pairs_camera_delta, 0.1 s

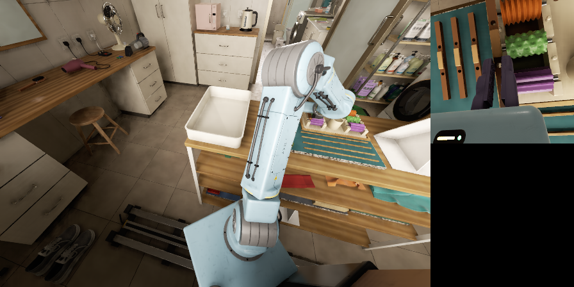R 462 -159 689, 19 -12 97, 97 18 -17, 10. Base. Camera 493, 0 -66 -75

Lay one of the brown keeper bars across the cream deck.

position x=+4 y=+2 z=+1 rotation rx=+0.1 ry=+0.1 rz=+0.0 grip=-10 | base forward=+0 left=+0 turn_left=+0.0
